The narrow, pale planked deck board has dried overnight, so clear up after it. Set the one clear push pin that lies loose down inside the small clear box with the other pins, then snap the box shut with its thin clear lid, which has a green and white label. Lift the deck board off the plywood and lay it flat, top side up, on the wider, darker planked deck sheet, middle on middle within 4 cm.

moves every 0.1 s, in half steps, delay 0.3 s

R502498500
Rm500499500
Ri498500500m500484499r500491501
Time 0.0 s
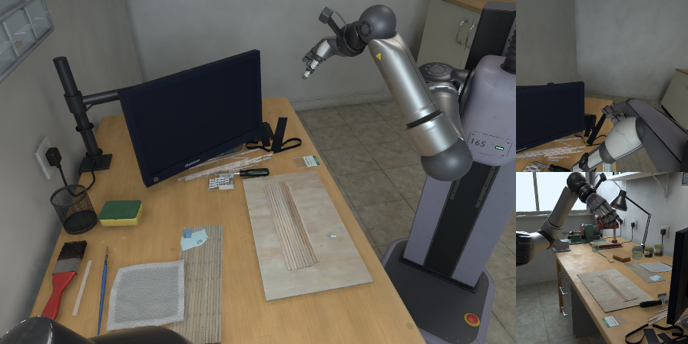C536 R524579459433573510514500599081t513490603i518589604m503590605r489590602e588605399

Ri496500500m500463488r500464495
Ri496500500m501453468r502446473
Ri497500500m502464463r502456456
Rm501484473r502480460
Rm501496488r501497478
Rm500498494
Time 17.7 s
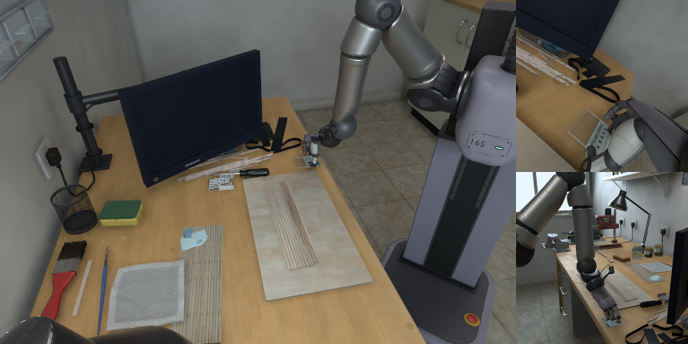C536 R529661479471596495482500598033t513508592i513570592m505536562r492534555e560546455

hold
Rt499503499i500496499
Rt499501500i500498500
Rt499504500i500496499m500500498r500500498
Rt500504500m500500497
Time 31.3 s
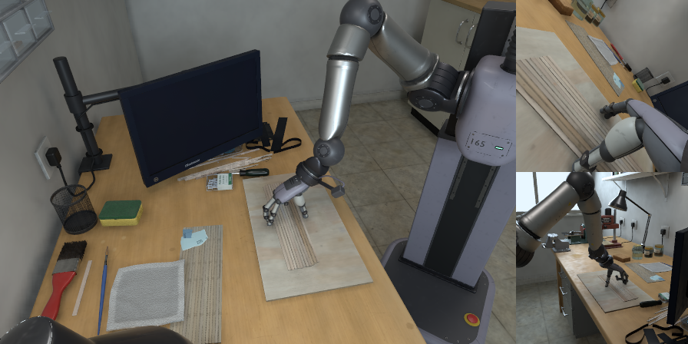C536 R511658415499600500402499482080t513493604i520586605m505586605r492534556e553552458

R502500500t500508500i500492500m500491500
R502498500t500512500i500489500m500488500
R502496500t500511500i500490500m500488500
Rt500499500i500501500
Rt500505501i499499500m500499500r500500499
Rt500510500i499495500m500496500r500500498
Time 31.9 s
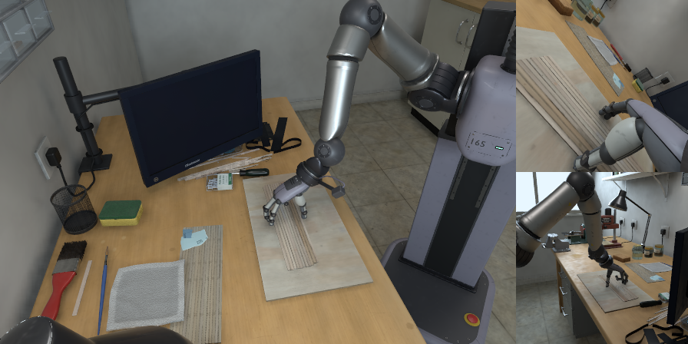C536 R511658415499600500402499482069t513499605i520579606m505581605r492534556e553553458

Rr500500497
hold
Rt500506500i500497500r500500498
Rt500508500i500497500m500495500r500500498
Rt501509500m500494500r500500498
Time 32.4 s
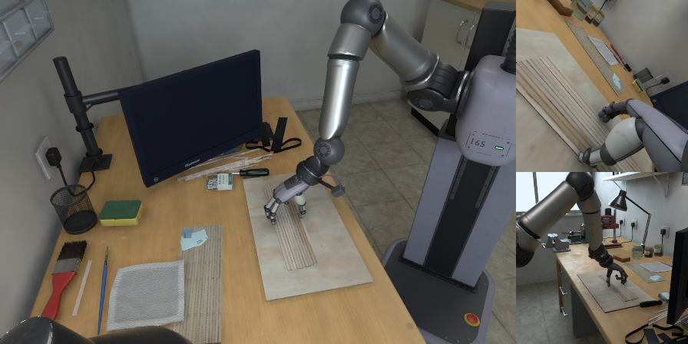C536 R511657415499600500402499482057t513506605i519574606m505576605r492534554e553552458

Rt501510500i500496500r500501498
Rt501512499i500495500m500493499r500501498
hold
Rt501514499i500494500m500492499r500501498
Rt501515499m500491499
Rt501517499i500493500r500501498
hold
R502500500
R502492500
R502482500
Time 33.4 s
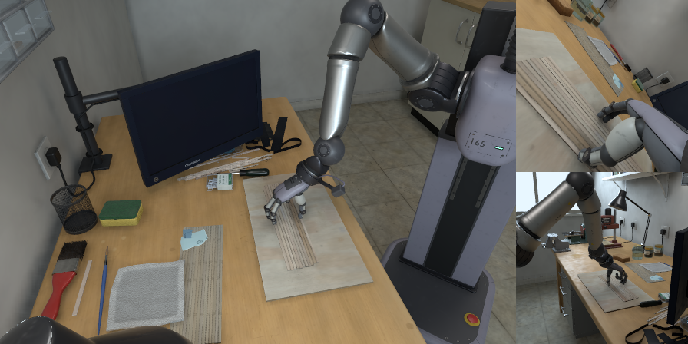C536 R511657415499600500402499482056t513506605i520573605m505576605r492536548e553552458

R497472495
R489462488
R472452475
R455442460e526480468
R433446443498502502500e512498459
R417456425499502504500
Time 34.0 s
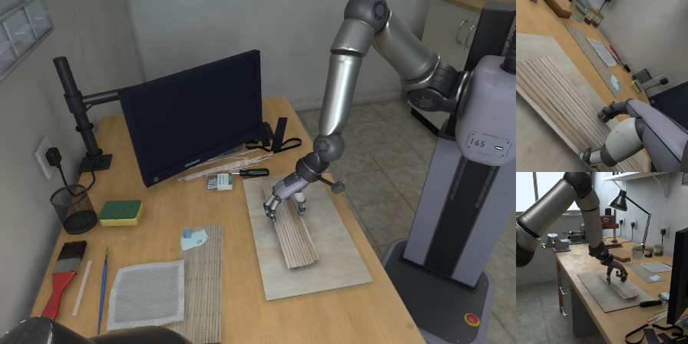C536 R510654414499600500402499482056t512506605i520573606m506576605r492536548e555550457

R402476412499504506500
R392492404497506507500
R387502401498508509500
R385506401498508509500
R389510407498508509500
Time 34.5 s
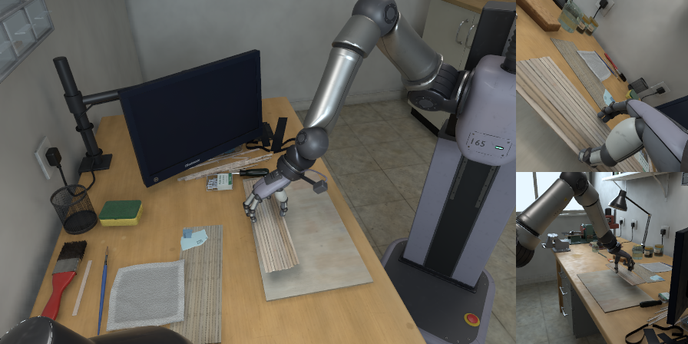C536 R497645403498600500401498483056t512506605i520573606m506576605r492536547e557551449

R398514413498508509500
R418524431
R438534450499504504500
R461544469
R476548483
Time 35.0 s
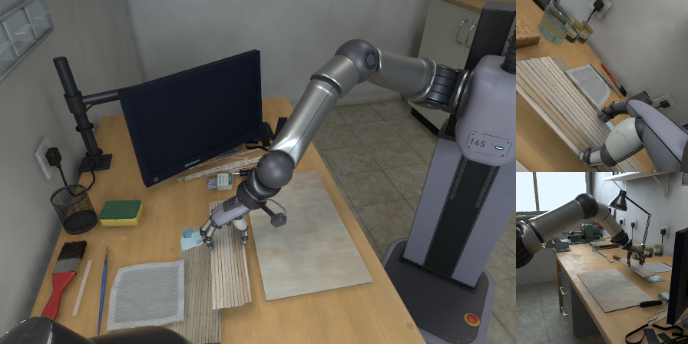C536 R474646383493600500401493488056t512506605i520573606m506576605r492536547e547572438

R488542492
R495532497
R500518498
hold
hold
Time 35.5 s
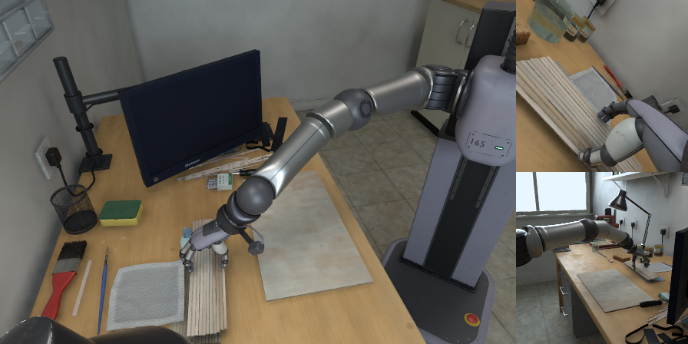C536 R465654376491600499401491490056t512506605i520573606m506576605r492536547e546594429

hold
R502498502
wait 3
Rt501510501i500497501m500495500r500500501
Rt500498501i500505500m500503500r500499504
Rt500489500i500510500m500508500r500500506
Rt500487499i500512499m500509500r500498506
Rt500486498i500507499r500499504
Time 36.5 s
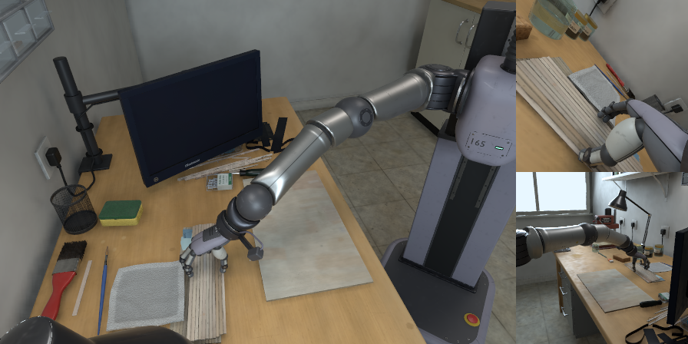C536 R465657376491600499401491490056t512506605i520573606m506576605r492536548e547597428

R502498500t500494499
Rt500499500r500500501
R502494500
R502492500t500502500
R504488499t500501500
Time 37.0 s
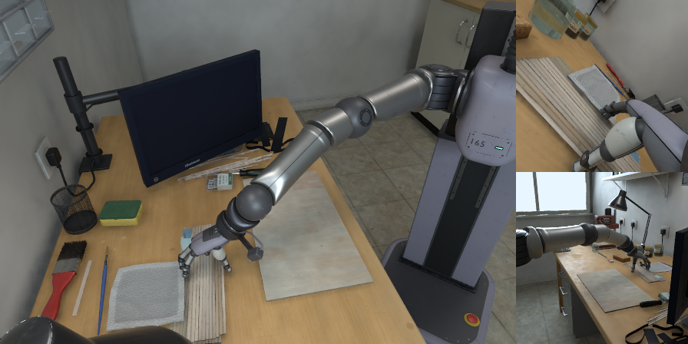C536 R465657376491600499401491490080t512492604i520584605m506585605r492534555e547597428

R508470500
R517450503500500502500
R531436504500502508500
R550430504499500515500e521374512
R575430505497500527500
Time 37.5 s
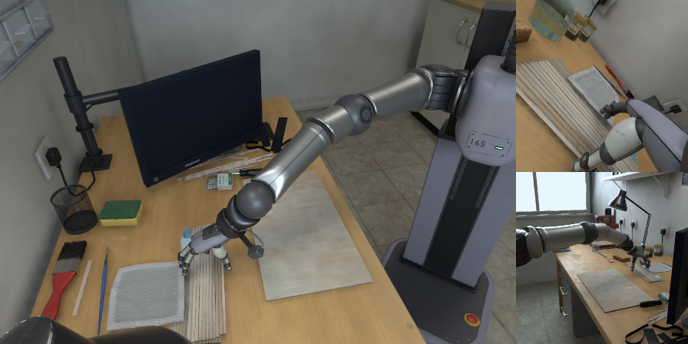C536 R465655376491600499401491490078t513494604i520584605m506585605r492534555e547595429

R592432511496500538500
R604434517497502544500
R605436523495502544500e625392451
R592444522496502538500
R575456517496502531500
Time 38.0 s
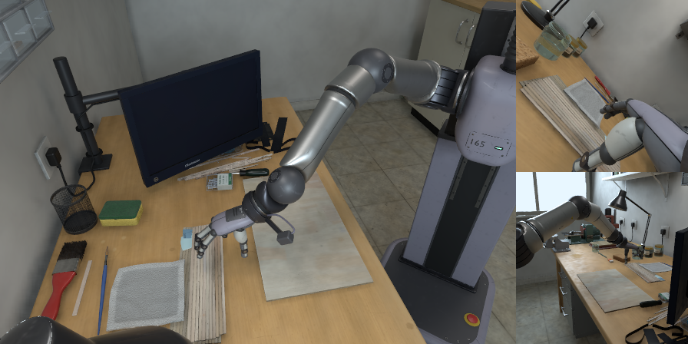C536 R477642375475597498404475489078t513494604i520584605m506585605r492534555e553571429

R551472510
R529486504498500511500
R513494501499500504500
hold
hold
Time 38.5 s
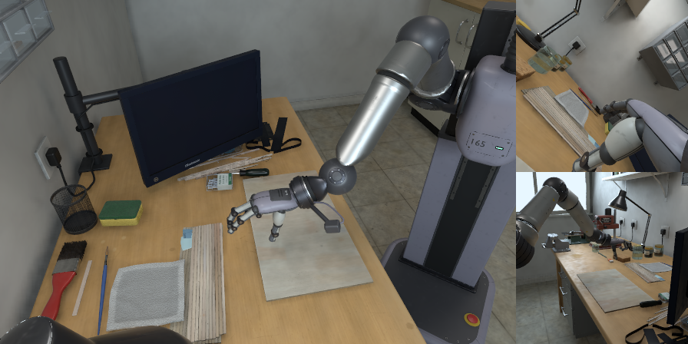C536 R491632379454589496412454491078t513494604i520584605m506585605r492534555e573555422

hold
hold
hold
hold
hold
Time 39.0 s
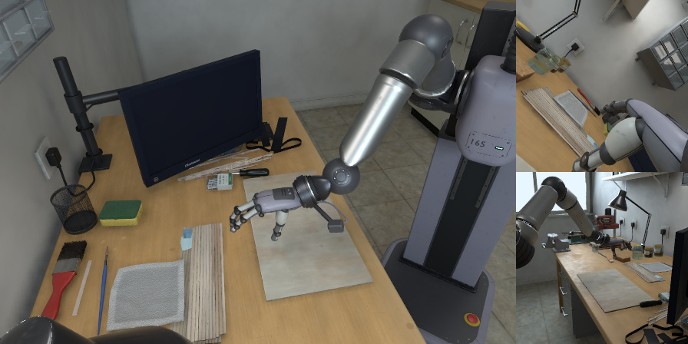C536 R492632379453588495412453491078t513494604i520584605m506585605r492534555e574554421

R502498500
hold
hold
hold
hold
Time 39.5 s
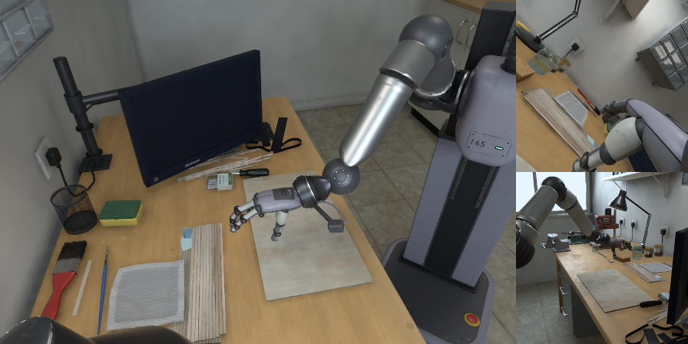C536 R492632379453588495412453491078t513494604i520584605m506585605r492534555e574554421

done
